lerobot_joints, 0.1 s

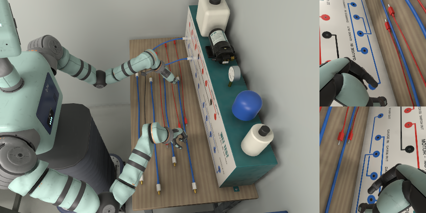R joints 50 30 -45 96 42 -81 25, 577 -89 134, 41 -35 -84, 66 75 1, 11, tips 13 22 104, 13 56 105, 5 36 62. L joints 30 14 6 97 43 -91 -33, 583 285 132, 42 44 -79, -64 76 9, 11, tips 13 -22 104, 13 -56 105, 5 -36 63. Torso joints 293. Base. Camera 440 -487 1011, 5 57 -82, 100 -9 0
{"right_j1.pos": 49.7, "right_j2.pos": 29.7, "right_j3.pos": -45.5, "right_j4.pos": 95.6, "right_j5.pos": 42.2, "right_j6.pos": -81.1, "right_j7.pos": 24.7, "right_grip.pos": 14, "right_thumb_x.pos": 12.8, "right_thumb_y.pos": 22.4, "right_thumb_z.pos": 104.1, "right_index_x.pos": 13.2, "right_index_y.pos": 56.1, "right_index_z.pos": 105.1, "right_middle_x.pos": 5.2, "right_middle_y.pos": 36.5, "right_middle_z.pos": 62.4, "left_j1.pos": 29.7, "left_j2.pos": 13.7, "left_j3.pos": 6.5, "left_j4.pos": 97.4, "left_j5.pos": 43.5, "left_j6.pos": -91.1, "left_j7.pos": -32.7, "left_grip.pos": 14, "left_thumb_x.pos": 12.8, "left_thumb_y.pos": -22.3, "left_thumb_z.pos": 103.9, "left_index_x.pos": 13.2, "left_index_y.pos": -55.9, "left_index_z.pos": 105.1, "left_middle_x.pos": 5.4, "left_middle_y.pos": -36.5, "left_middle_z.pos": 62.5, "t1.pos": 293.2, "forward.pos": 0.0, "left.pos": 0.0, "turn_left.pos": 0.0}

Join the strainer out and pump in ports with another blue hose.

{"right_j1.pos": 48.8, "right_j2.pos": 28.7, "right_j3.pos": -43.8, "right_j4.pos": 94.6, "right_j5.pos": 39.0, "right_j6.pos": -86.9, "right_j7.pos": 31.8, "right_grip.pos": 14, "right_thumb_x.pos": 12.9, "right_thumb_y.pos": 22.2, "right_thumb_z.pos": 104.1, "right_index_x.pos": 13.1, "right_index_y.pos": 56.3, "right_index_z.pos": 105.1, "right_middle_x.pos": 5.3, "right_middle_y.pos": 36.5, "right_middle_z.pos": 63.0, "left_j1.pos": 30.2, "left_j2.pos": 13.4, "left_j3.pos": 6.5, "left_j4.pos": 95.9, "left_j5.pos": 36.1, "left_j6.pos": -87.9, "left_j7.pos": -27.0, "left_grip.pos": 14, "left_thumb_x.pos": 12.9, "left_thumb_y.pos": -22.0, "left_thumb_z.pos": 103.9, "left_index_x.pos": 12.9, "left_index_y.pos": -55.2, "left_index_z.pos": 105.2, "left_middle_x.pos": 5.4, "left_middle_y.pos": -37.2, "left_middle_z.pos": 62.5, "t1.pos": 293.3, "forward.pos": 0.1, "left.pos": 0.1, "turn_left.pos": 0.0}
